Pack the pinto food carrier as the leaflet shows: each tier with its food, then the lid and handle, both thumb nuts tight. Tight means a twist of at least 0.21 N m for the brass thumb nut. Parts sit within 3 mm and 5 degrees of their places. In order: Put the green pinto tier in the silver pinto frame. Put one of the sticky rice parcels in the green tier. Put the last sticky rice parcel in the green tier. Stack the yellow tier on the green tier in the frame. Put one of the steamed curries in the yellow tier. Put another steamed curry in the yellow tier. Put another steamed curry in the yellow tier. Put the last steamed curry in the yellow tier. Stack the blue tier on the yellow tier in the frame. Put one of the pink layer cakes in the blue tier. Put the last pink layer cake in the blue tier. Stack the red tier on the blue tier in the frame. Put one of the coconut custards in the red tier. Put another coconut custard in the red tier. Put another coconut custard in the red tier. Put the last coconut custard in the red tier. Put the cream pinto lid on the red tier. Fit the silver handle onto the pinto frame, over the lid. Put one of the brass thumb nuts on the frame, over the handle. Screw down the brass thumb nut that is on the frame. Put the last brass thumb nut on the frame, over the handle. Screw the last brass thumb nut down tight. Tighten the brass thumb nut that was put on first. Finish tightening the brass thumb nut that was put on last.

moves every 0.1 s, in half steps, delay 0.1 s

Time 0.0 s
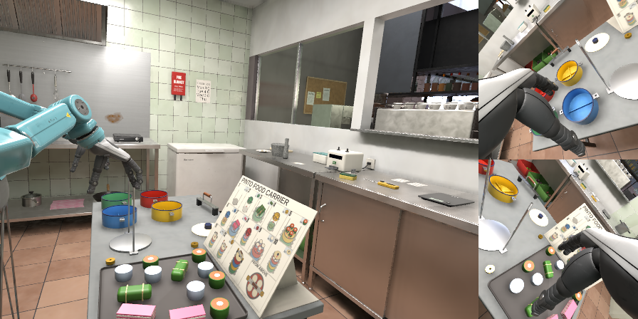C510 R416558436500600500573500569096t515488623i521606624m504606625e395528349 L358564515500600500427500431096t515512623i521394624m504394625e287521549

hold
Rm500498500
Ri498500500m500481499
Ri496500500m500456485
Ri495500500m501445462
Rm502458456
Ri498500500m502482468
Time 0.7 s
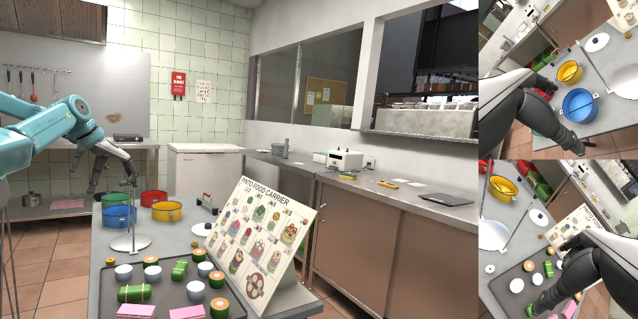C510 R416558436500600500573500568076t515488623i517605624m505553600e395528349 L358564515500600500427500431096t515512623i521394624m504394625e287521549

hold
Rm500499494
Ri499499500m500500496
R503508497500492500500t500502501i500498501
R508522492500478500500t500506502i500494502m500500497
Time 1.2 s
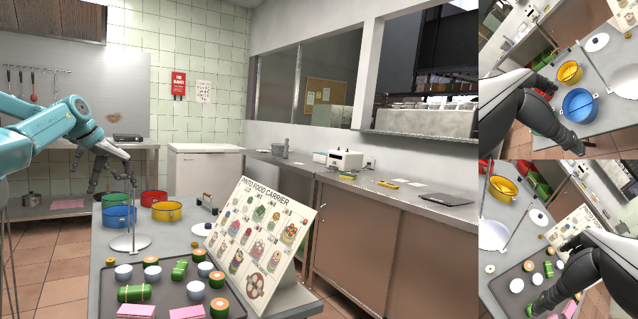C510 R416558436500600500572500569071t515488623i515604624m506544575e395528349 L358564515500600500427500431096t515512623i521394624m504394625e287521549

R511530487500468500500t500505501i500497501m500500499
R512532484500466500500t500503501i500493502
R513532486500468500500t500505501i500491502m500500497
R513532486500468500500t500501500i500501500m500500501
R513532486500466500500t500504501i500502500m500499500
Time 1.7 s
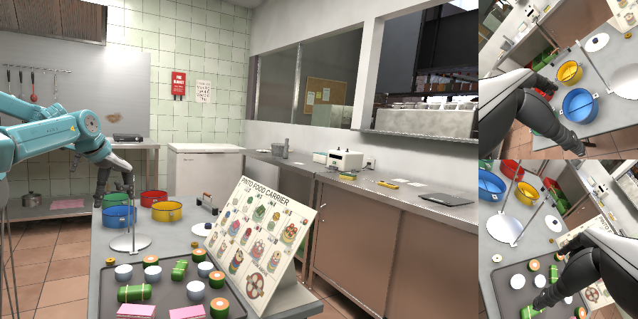C510 R419566433500600500550500586059t515495625i516593627m506544572e391524342 L358564515500600500427500431096t515512623i521394624m504394625e287521549

R513532486500466500500t500500499i500507498m500500502
R513532486500468500500t500503500i500501499
R513532488500468500500t500502499i500498499
R513532486500466500500t500503500i500496500
R513532486500466500500t500503500i500496500
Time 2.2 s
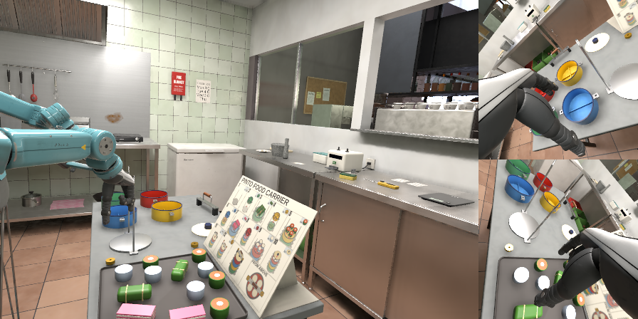C510 R423574429500600499522501598056t516498625i516596626m506544574e392519340 L358564515500600500427500431096t515512623i521394624m504394625e287521549

R513532486502466499500t500504500i500496500
R515532486502468499500t500504500i500496500
R513532486500468500500i500496500
R513532486498466501500t499504500i499496500
R513532488499466498500t499508500i499496500
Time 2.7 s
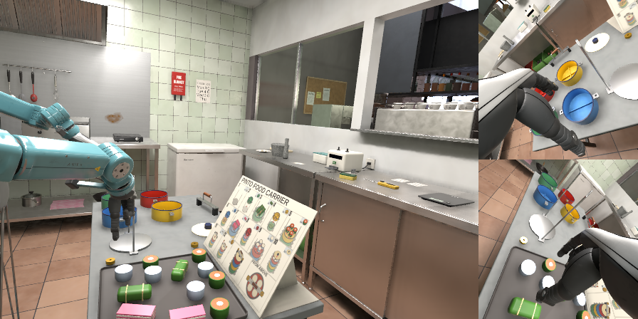C510 R426583426500600500492500600049t516503625i516590626m506544574e395519342 L358564515500600500427500431096t515512623i521394624m504394625e287521549

R513532488499466498500t500504500i500496500
R513534486500466500500t500507500i500497500
R513538486500466500500t500503500i500496500
R513548486500468500500t500508500i500496500
R513560486500468500500t500502500i500496500
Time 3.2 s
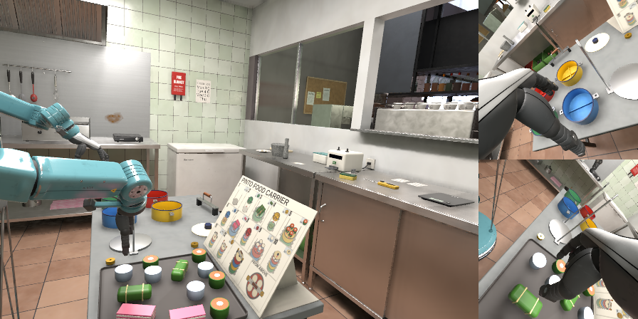C510 R430594422500600500459500591036t515512625i515583626m506544574e396529351 L358564515500600500427500431096t515512623i521394624m504394625e287521549

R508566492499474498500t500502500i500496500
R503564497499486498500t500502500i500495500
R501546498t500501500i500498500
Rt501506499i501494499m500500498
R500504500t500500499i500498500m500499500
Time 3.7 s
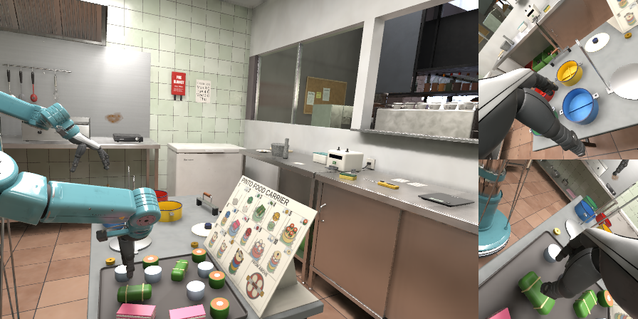C510 R431607420500600500448499585030t515516625i515577626m506544574e396537358 L358564515500600500427500431096t515512623i521394624m504394625e287521549

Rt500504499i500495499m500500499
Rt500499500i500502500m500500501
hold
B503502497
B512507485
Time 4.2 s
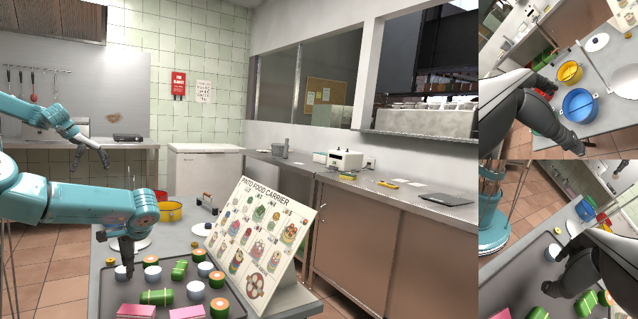C510 R431607420500600500448500585028t515517624i516577625m506544574e396537358 L358563515500600500427500432096t515512623i521394624m504394625e287521550

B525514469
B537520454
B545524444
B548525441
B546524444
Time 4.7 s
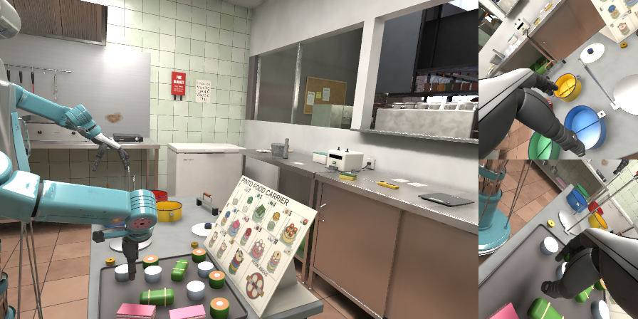C510 R435607419500600500462500592028t515517624i516577625m506544574e391537362 L377564524500600500417500444096t515512623i521394624m504394625e308521566

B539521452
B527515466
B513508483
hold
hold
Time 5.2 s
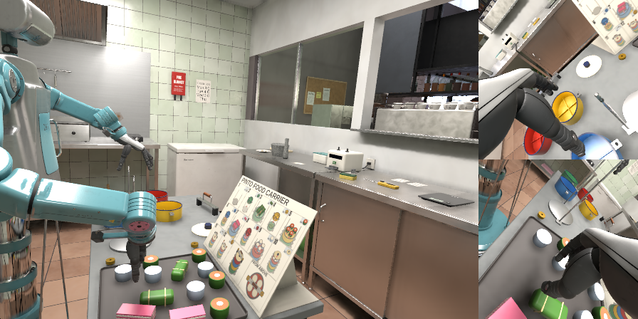C510 R438607418500600500475500597028t515517624i516577625m506544574e386537368 L395564530500600500411500455096t515512623i521394624m504394625e336521583

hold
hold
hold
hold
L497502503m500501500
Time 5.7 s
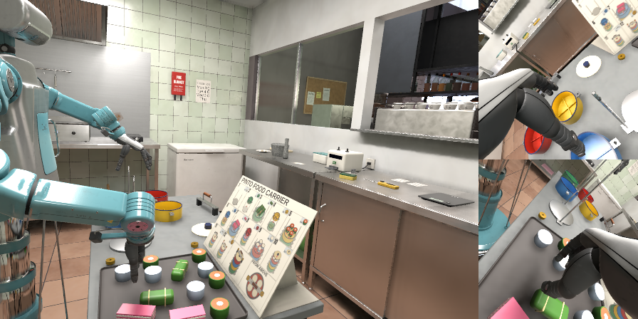C510 R438607418500600500474500597028t515517624i516577625m506544574e386537368 L394564529500600500411500455096t515512623i521394624m504394625e336521582

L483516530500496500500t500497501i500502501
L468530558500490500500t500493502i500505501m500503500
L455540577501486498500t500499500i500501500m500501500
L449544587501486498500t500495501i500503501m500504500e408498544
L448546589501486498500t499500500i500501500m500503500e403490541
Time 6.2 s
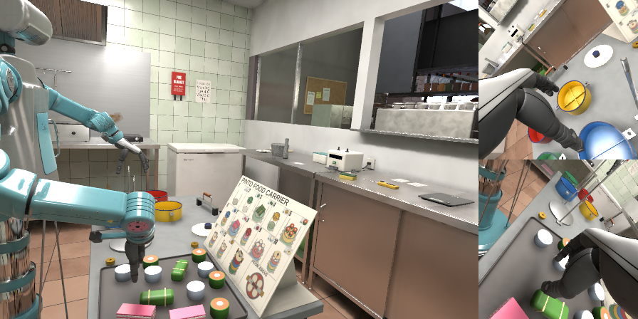C510 R438607418500600500474500597028t515517624i516577625m506544574e386537368 L387570542501600501414501448096t515508624i521397625m504396625e325522588

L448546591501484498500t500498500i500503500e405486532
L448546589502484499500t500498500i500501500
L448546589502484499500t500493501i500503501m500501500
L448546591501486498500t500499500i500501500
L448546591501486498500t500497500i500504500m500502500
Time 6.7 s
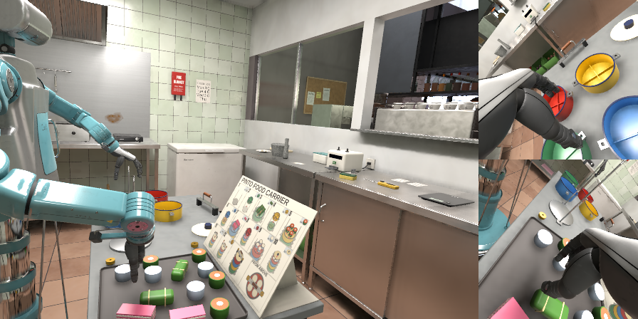C510 R438607418500600500474500597028t515517624i516577625m506544574e386537368 L373583566502600502422503437088t515503625i521401626m504399625e300519596

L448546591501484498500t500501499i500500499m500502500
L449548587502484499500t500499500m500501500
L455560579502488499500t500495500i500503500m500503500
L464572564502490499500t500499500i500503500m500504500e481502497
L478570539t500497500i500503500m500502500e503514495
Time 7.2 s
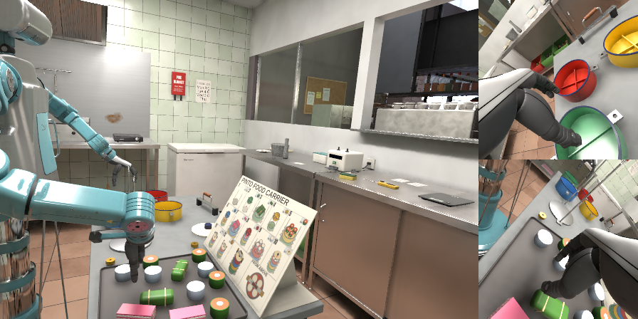C510 R438607418500600500474500597028t515517624i516577625m506544574e386537368 L360597589503600503431504428082t515500625i521404625m504402625e284514597

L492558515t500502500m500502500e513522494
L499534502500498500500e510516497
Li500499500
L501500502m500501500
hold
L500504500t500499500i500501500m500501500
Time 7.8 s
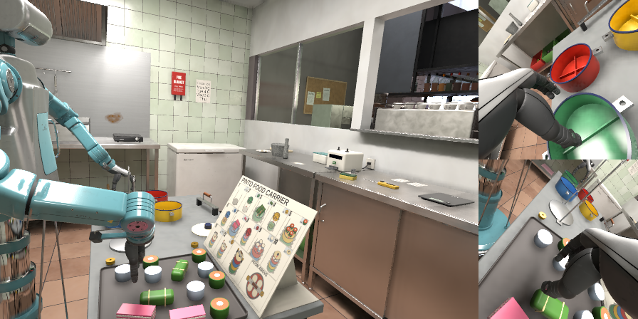C510 R438607418500600500474500597028t515517624i516577625m506544574e386537368 L358607592503600503433504426082t515501625i521405625m504405625e285518596

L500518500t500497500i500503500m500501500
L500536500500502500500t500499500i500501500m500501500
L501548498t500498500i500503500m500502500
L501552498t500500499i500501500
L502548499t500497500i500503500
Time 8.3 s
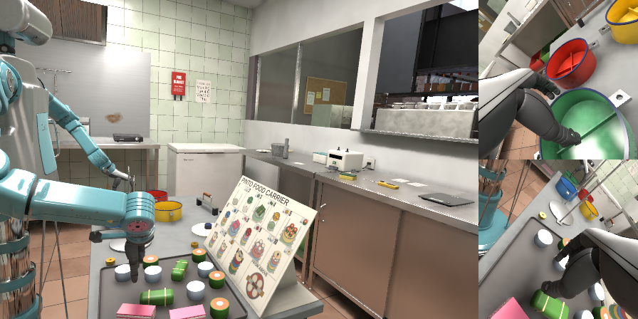C510 R438607418500600500474500597028t515517624i516577625m506544574e386537368 L358615592503600503432504427077t515499625i521408625m504406625e288523594

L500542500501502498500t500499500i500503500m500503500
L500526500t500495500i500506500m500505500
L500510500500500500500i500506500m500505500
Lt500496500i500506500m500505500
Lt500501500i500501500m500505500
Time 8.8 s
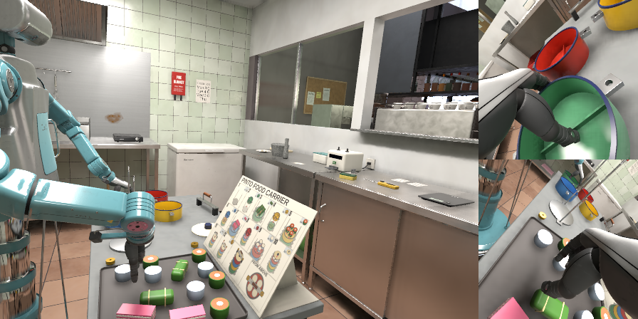C510 R438607418500600500474500597028t515517624i516577625m506544574e386537368 L358622592503600504432505427069t515496624i521413625m504412625e289527593

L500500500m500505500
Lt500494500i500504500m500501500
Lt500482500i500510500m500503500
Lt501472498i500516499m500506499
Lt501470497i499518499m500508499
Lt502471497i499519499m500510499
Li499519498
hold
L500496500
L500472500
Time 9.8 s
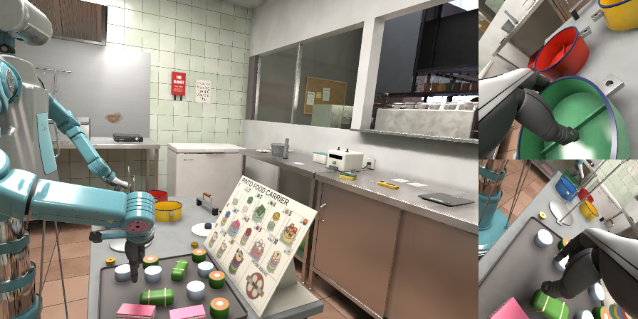C510 R438607418500600500474500597028t515517624i516577625m506544574e386537368 L358622592503600504432505427065t515495624i521415625m504415625e289527593

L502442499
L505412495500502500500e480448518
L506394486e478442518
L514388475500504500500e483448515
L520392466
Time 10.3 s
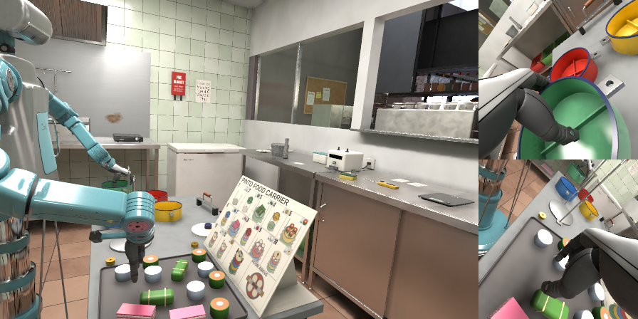C510 R438607418500600500474500597028t515517624i516577625m506544574e386537368 L359603590504600504431506428065t515495625i521415625m504415626e285517596

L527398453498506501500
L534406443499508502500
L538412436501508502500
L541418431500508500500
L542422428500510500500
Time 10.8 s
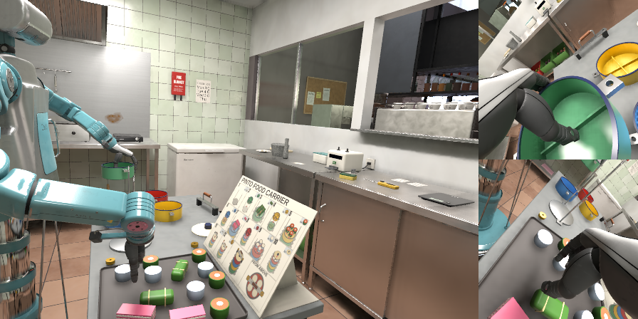C510 R438607418500600500474500597028t515517624i516577625m506544574e386537368 L369575574504600504426506433065t515495625i521415625m504415626e290512598

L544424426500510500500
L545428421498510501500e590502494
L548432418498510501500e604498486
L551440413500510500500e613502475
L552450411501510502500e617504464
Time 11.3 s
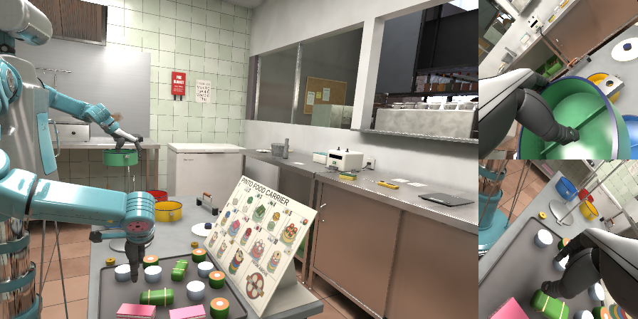C510 R438607418500600500474500597028t515517624i516577625m506544574e386537368 L380558555505600503421506439065t515495625i521415625m504415626e309513597

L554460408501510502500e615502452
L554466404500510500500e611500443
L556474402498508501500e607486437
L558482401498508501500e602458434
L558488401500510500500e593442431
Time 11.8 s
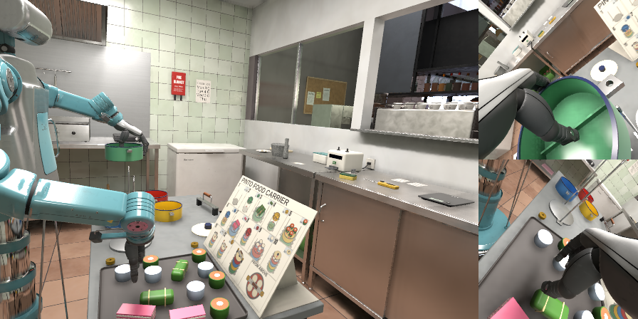C510 R438607418500600500474500597028t515517624i516577625m506544574e386537368 L394549530504600503416505446065t515495625i521415625m504415626e339513584

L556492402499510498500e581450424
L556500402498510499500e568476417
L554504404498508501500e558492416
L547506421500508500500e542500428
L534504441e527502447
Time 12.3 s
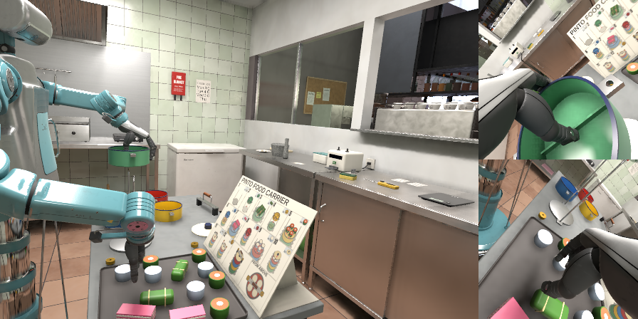C510 R438607418500600500474500597028t515517624i516577625m506544574e386537368 L409549504504600503412505453065t515495625i521415625m504415626e360503563

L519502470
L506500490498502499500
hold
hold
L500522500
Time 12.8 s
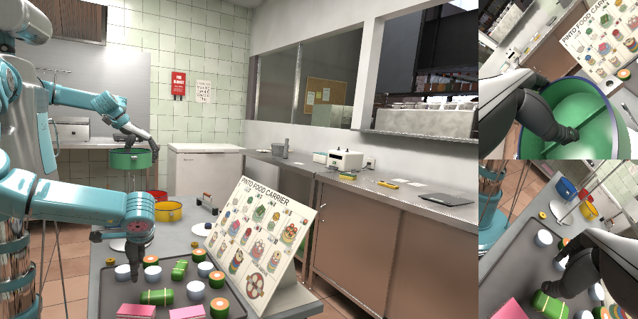C510 R438607418500600500474500597028t515517624i516577625m506544574e386537368 L413550499505600502411505455065t515495625i521415625m504415626e364503555

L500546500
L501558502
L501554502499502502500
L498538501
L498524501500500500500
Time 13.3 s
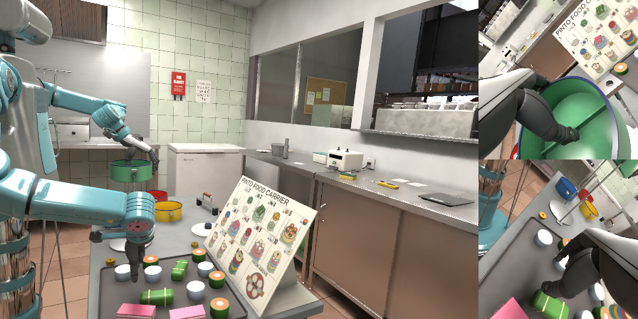C510 R438607418500600500474500597028t515517624i516577625m506544574e386537368 L413562499504600502411504456065t515495625i521415625m504415626e362510555

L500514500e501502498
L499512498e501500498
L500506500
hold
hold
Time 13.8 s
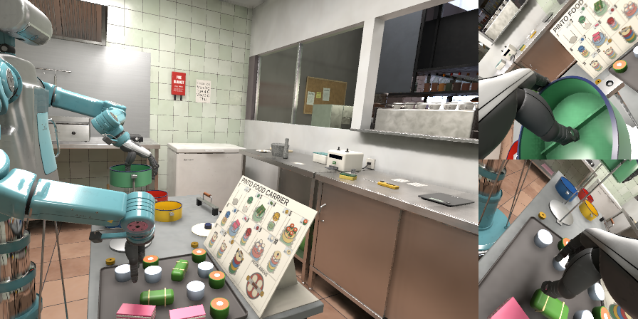C510 R438607418500600500474500597028t515517624i516577625m506544574e386537368 L413565499504600502411505455065t515495625i521415625m504415626e362511555

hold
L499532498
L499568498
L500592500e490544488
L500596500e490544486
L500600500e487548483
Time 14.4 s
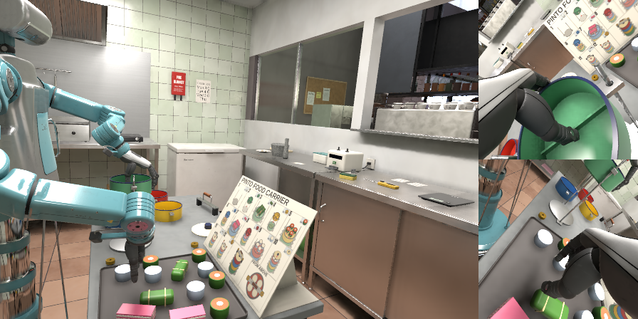C510 R438607418500600500474500597028t515517624i516577625m506544574e386537368 L413580499504600502411505455065t515495625i521415625m504415626e360520553

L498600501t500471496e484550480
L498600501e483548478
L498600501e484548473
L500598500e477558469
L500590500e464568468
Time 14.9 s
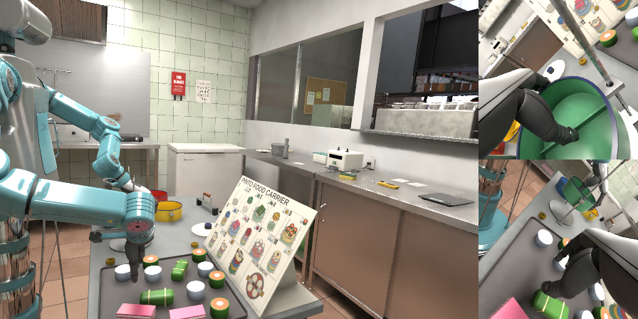C510 R438607418500600500474500597028t515517624i516577625m506544574e386537368 L413604499504600502411505455065t515495624i521415625m504415626e357531547

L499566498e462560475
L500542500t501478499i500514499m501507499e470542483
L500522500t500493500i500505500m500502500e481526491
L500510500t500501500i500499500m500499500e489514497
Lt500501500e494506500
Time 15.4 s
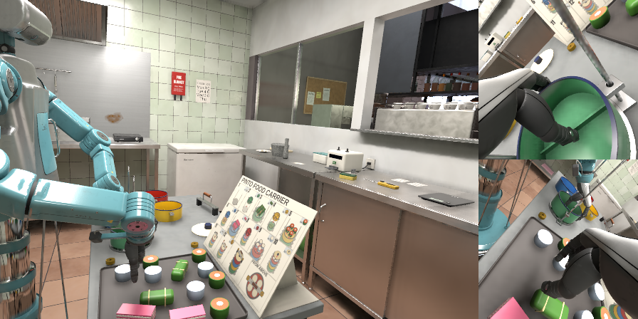C510 R438607418500600500474500597028t515517624i516577625m506544574e386537368 L413620499504600502411505455066t515495624i521415625m504415626e349544541

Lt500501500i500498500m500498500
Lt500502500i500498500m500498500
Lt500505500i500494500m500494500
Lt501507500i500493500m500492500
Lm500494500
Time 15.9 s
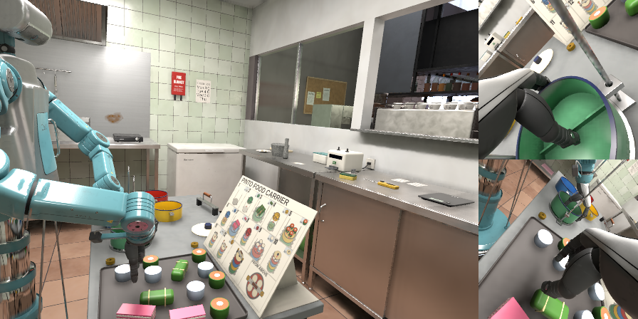C510 R438607418500600500474500597028t515517624i516577625m506544574e386537368 L413621499504600502411505455079t514502624i521408625m504408626e349544541

R504498499 L500494500t501501500
R521494494502500493500 L500466500t500498500
R540490489504500484500 L500434500t500497500
R560498484504498478500 L501410502
R566512482504498478500 L501398502e520460534
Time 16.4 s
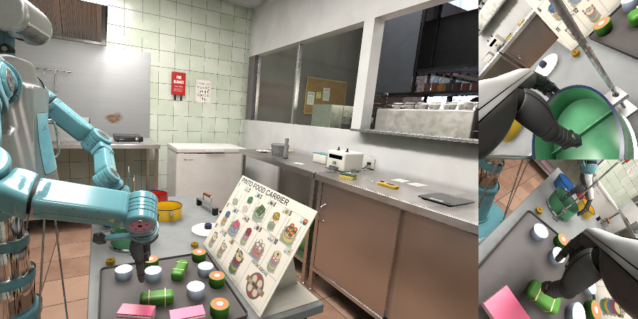C510 R446606416510600503474500597028t515517624i516577625m506544574e388537369 L413608499505600502411505455081t515501624i521405625m504405626e350541546

R546528487504498484500 L500392500e524454529
R519536495 L500392500e523456523
R504526499 L500392500e522458519
R500510500 L500392500e523456514
L500390500e523454508
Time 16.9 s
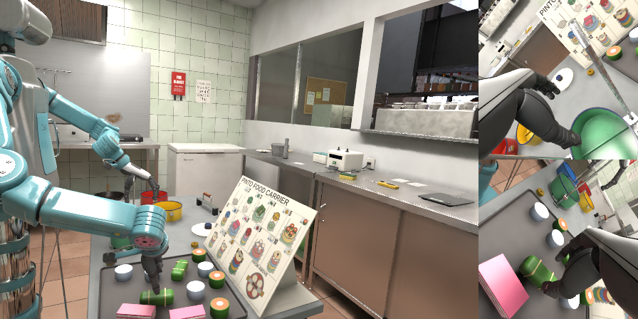C510 R452612414516599505473500596028t515517624i516577625m506544574e390540374 L413583499505600502411505455081t515501624i521405625m504405626e355532552

L502390499e522452506
L500392500e522450504
L501394504e520446505
L505400519501504502500e517424522
L507414540501506502500e506408544
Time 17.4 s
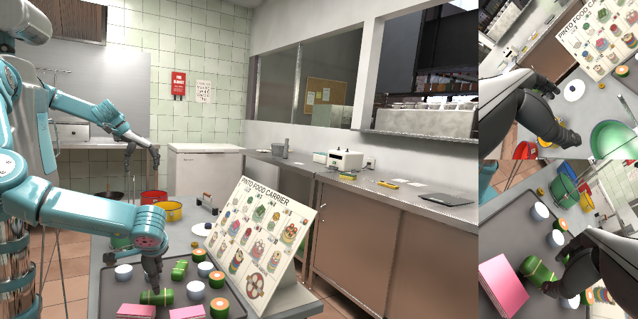C510 R452612414516599505473500596028t515517624i516577625m506544574e390540374 L413554499504600502410505456081t515501624i521405625m504405626e360519554

L513446569499510502500e481432567
L516476595499514502500e458468580
L519494607499516502500e444486584
L519498607499516502500e439504573
L519498607499516502500
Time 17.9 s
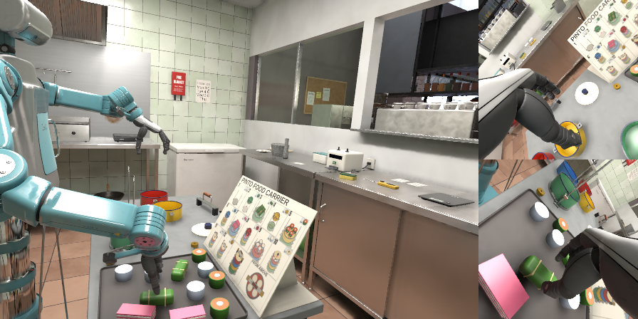C510 R452612414516599505473500596028t515517624i516577625m506544574e390540374 L417544521503600501406503466081t515501624i521405625m504405626e353505572

L517500607499516502500
L520500609501516502500
L519500605501514502500
L516500587501512502500
L511500563500510500500
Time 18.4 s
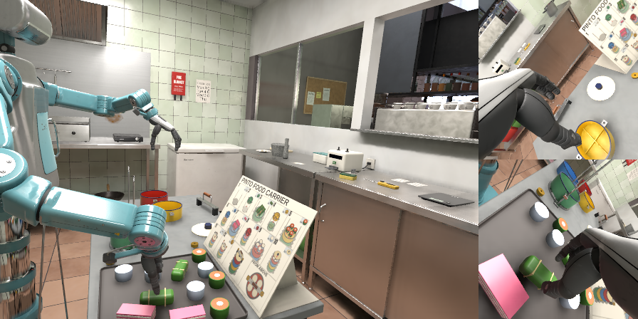C510 R452612414516599505473500596028t515517624i516577625m506544574e390540374 L421544551500600500402500481081t515501624i521405625m504405626e337505587

L505500534
hold
hold
hold
hold
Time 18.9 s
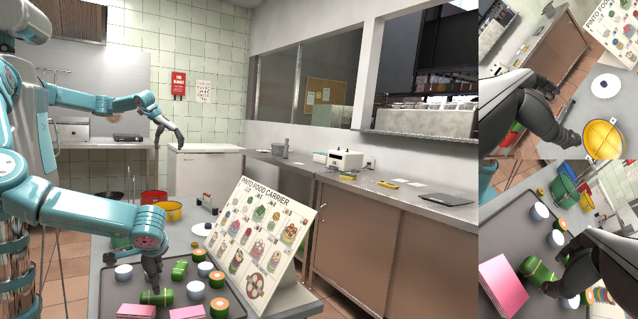C510 R452612414516599505473500596028t515517624i516577625m506544574e390540374 L422544555500600500401500483081t515501624i521405625m504405626e335505588

hold
L499502498
hold
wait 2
R500514500t500502500i500499500
R502528499t500506500i500495500m500500498
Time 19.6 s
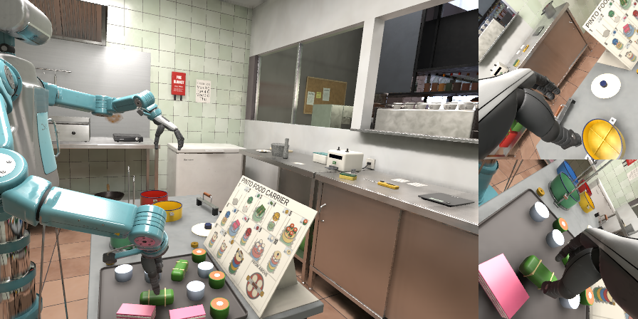C510 R452613414516599505473500596028t515517624i516577625m506544574e390541375 L422544555500600500401500483081t515501624i521405625m504405626e335505588

R502532499t500501500i500499500m501500500
R500528500t500505500i500496500m500500499
R500518500t500501500i500499500m500500501
R500508500t500504500i500496500
R500502500t500503500i500496500
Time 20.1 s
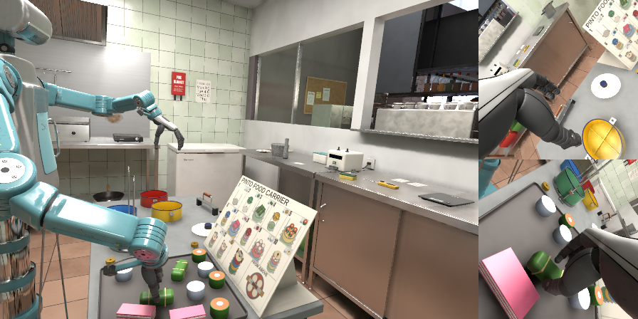C510 R453619414516599505473500596022t515522624i516573625m506544574e391543379 L422544555500600500401500483081t515501624i521405625m504405626e335505588

Rt500504500
Rt500499500i499500500
Rt500503499i500497499
Rt500507499i501493499m500500497
Rt500510498i501490498
Rm500500497
Rt501510498i501490498m500500497
Rm500500497
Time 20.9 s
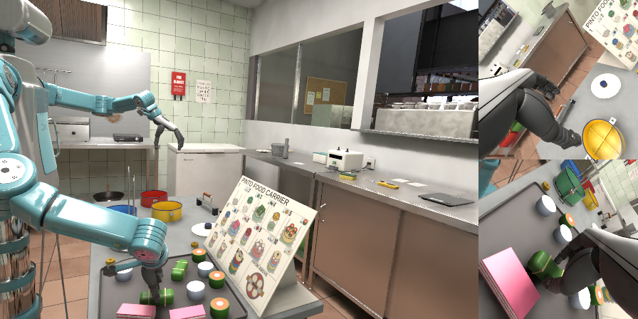C510 R452619414516599505473500596017t515524624i515570625m506544571e391543379 L422544555500600500401500483081t515501624i521405625m504405626e335505588

Rm500500497e504490491
Rm500500497e506482486
Re512476484
Rm500500497e513476488
Re514476490
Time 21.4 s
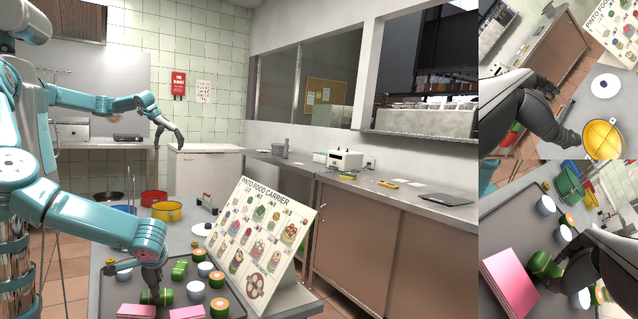C510 R452619414516599504473500596017t515524624i516569625m506544566e394539376 L422544555500600500401500483081t515501624i521405625m504405626e335505588

R500496500e511476489
R499474502500502500500m500501498e504472476
R498448507502504499500e496464464
R492428523502510499500
R484418546502520499500
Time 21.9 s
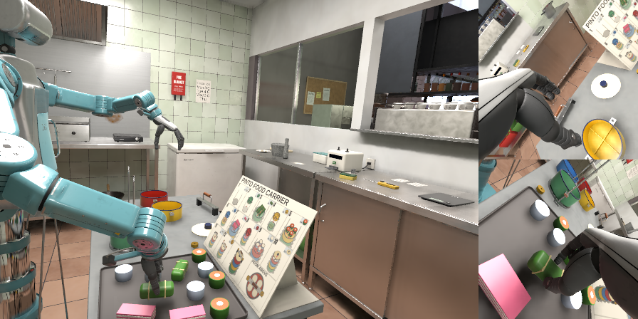C510 R452609416517598504477500597018t515524624i516569625m506545563e394530368 L422544555500600500401500483081t515501624i521405625m504405626e335505588

R477424567502528501500
R471434576504534501500
R468438581506536500500
R469438583506536500500
R470438585507536502500
